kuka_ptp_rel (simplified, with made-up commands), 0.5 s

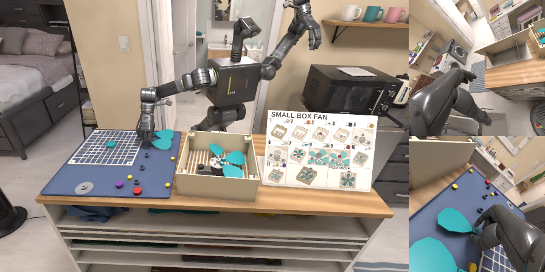R joints 129 135 -105 125 67 -77 14, 232 -557 33, 0 0 -100, 91 -41 0, 11, tips 15 28 124, 15 66 126, 7 43 75, -10 40 66, -21 39 60. L joints 17 136 47 105 133 -92 43, 262 239 442, 0 0 -100, -100 0 0, 96, tips 15 12 123, 21 -106 124, 4 -106 125, -13 -107 122, -28 -104 102. Torso joints 274. Base. Camera 1128 -680 640, -76 35 -55, 40 92 3

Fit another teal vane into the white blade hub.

R: GRIP(1.2)
R: SET_thumb({thumb_x 0.0, thumb_y 6.6, thumb_z 0.6})
R: SET_index({index_x 1.6, index_y -10.1, index_z -0.3})
